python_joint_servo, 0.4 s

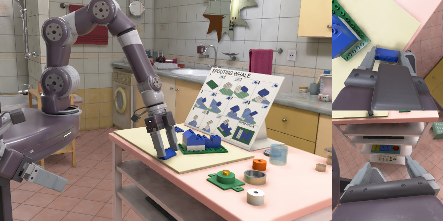R joints 56 22 16 143 66 54 -4, 274 -212 93, 42 70 -58, 87 -49 5, 94. L joints 11 2 51 102 58 13 -88, 428 219 33, 34 -12 -93, -36 -93 -1, 63. Torso joints 670. Base. Camera 692 -800 391, -25 94 -21, 96 26 2
right.servo_j([0.980, 0.389, 0.280, 2.492, 1.147, 0.945, -0.078])
right.gripper.move(0.094)
left.servo_j([0.196, 0.028, 0.891, 1.784, 1.012, 0.223, -1.538])
left.gripper.move(0.063)
torso.move(0.670)
base.move(0.000, 0.000, 0.000)

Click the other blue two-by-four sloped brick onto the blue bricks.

left.servo_j([0.193, 0.034, 0.842, 1.822, 0.991, 0.217, -1.497])
left.gripper.move(0.052)
